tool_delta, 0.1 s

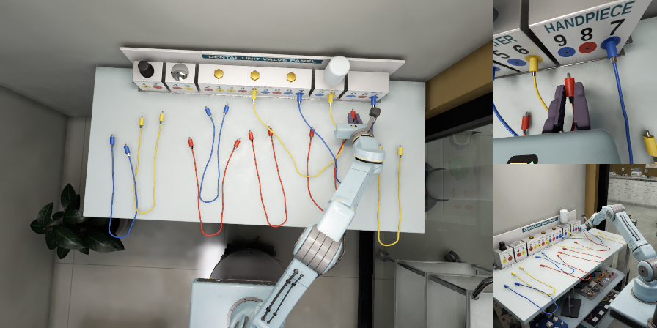R 356 1188 257, 1 63 78, 100 1 -2, 13. Base. Camera 1264, 0 100 9, 100 0 0

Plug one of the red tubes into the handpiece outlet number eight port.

R502524516498500501487 B500500500
